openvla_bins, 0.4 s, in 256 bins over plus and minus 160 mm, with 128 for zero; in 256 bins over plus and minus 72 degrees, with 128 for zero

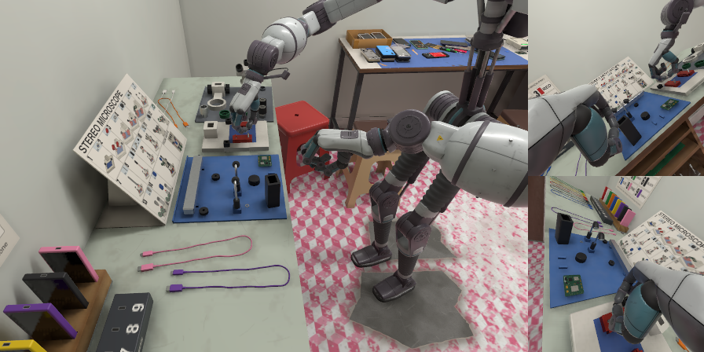R -63 -161 1113, 0 76 65, -66 49 -57, 0, tips 24 46 133, 27 71 135, 9 55 81. L 129 -18 836, -41 63 66, 89 43 14, 0, tips 24 -48 133, 28 -65 135, 9 -55 85. Base. Camera 1478, -1 -76 -65

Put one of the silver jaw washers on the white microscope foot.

129 128 143 128 128 128 0 128 128 128 128 128 128 128 128 128 128 128 128 128 128 128 0 128 128 128 128 128 128 128 128 128 128 128 128
